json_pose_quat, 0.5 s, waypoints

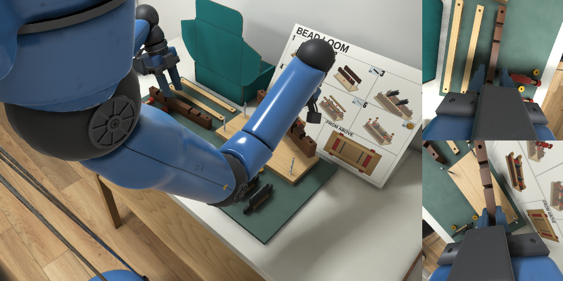R 612 -129 143, 13 27 -95, 92 -40 2, 17. L 541 235 86, 2 -38 -93, -100 -6 0, 36. Base. Camera -16 -481 734, 51 51 -69, 70 -72 -1
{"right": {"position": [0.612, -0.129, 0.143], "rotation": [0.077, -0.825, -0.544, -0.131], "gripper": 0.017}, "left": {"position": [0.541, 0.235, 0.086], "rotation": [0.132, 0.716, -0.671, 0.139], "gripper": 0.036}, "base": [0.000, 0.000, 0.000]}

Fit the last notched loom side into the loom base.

{"right": {"position": [0.647, -0.091, 0.133], "rotation": [0.125, -0.702, -0.689, -0.128], "gripper": 0.000}, "left": {"rotation": [0.132, 0.717, -0.670, 0.140]}}
